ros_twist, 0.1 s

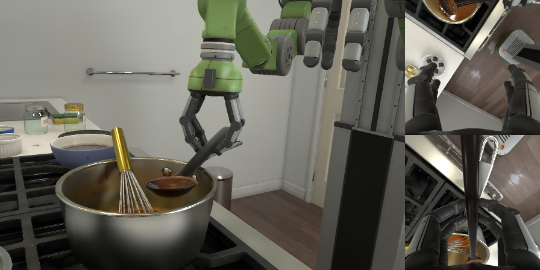R 572 91 125, 2 2 -100, -69 72 0, 21, tips 18 -19 146, 18 18 147, -18 18 147, -18 -20 147. L 551 320 284, 4 -1 -100, -83 -55 -3, 126, tips 18 74 147, 18 -74 147, -18 -74 147, -18 74 147. Camera 896 589 278, -51 -83 -23, -86 51 5

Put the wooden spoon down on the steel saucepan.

right_twist: {linear: {x: 0.000, y: 0.000, z: 0.000}, angular: {x: 0.00, y: 0.00, z: 0.00}}
right_gripper: {position: 0.030}
right_thumb: {thumb_x: 0.000, thumb_y: -0.043, thumb_z: 0.000}
right_index: {index_x: 0.000, index_y: 0.064, index_z: 0.000}
right_middle: {middle_x: 0.000, middle_y: 0.064, middle_z: 0.000}
right_ring: {ring_x: 0.000, ring_y: -0.042, ring_z: -0.001}
left_twist: {linear: {x: 0.000, y: 0.000, z: 0.000}, angular: {x: 0.00, y: 0.00, z: 0.00}}
left_gripper: {position: 0.126}
left_thumb: {thumb_x: 0.000, thumb_y: 0.000, thumb_z: 0.000}
left_index: {index_x: 0.000, index_y: 0.000, index_z: 0.000}
left_middle: {middle_x: 0.000, middle_y: 0.000, middle_z: 0.000}
left_ring: {ring_x: 0.000, ring_y: 0.000, ring_z: 0.000}
